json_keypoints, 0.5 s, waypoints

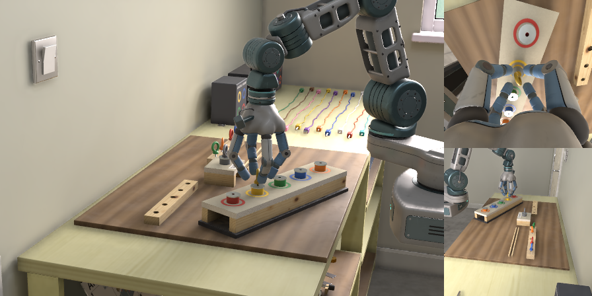R 467 148 119, 0 0 -100, 52 -85 0, 38, tips 0 -28 158, 28 0 158, 0 29 158, -28 0 158. Base. Camera 112 1625 614, 27 -92 -28, -96 -29 3
{"arm": {"points": [467.1, 148.3, 238.8, 452.3, 172.5, 118.7, 482.5, 123.4, 118.9], "thumb": [0.0, -27.9, 157.6], "index": [27.9, 0.0, 157.5], "middle": [0.0, 28.8, 157.6], "ring": [-27.8, 0.0, 157.5]}, "base": [0.0, 0.0, 0.000]}

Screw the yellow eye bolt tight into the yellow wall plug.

{"arm": {"points": [466.9, 147.7, 239.6, 438.9, 145.2, 119.5, 495.8, 150.6, 119.7], "thumb": [0.0, -28.2, 157.7], "index": [28.0, 0.0, 157.6], "middle": [0.0, 28.6, 157.7], "ring": [-27.7, 0.0, 157.6]}, "base": [0.1, 0.0, 0.000]}
